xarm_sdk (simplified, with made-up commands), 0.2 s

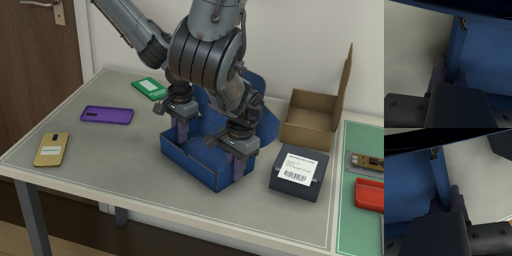R 172 -69 830, 0 0 -100, 23 -97 0, 13. L 123 136 829, 0 -1 -100, 22 -97 1, 13. Base. Camera -357 -735 1540, 42 71 -57, 87 -49 3
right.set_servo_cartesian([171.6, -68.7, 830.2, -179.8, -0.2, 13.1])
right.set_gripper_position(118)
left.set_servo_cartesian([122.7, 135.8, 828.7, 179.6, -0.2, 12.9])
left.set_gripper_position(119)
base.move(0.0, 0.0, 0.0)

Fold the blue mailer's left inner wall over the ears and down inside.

right.set_servo_cartesian([172.5, -73.2, 829.2, -179.9, -0.2, 13.1])
right.set_gripper_position(83)
left.set_servo_cartesian([122.0, 139.0, 828.3, 180.0, -0.2, 12.9])
left.set_gripper_position(85)
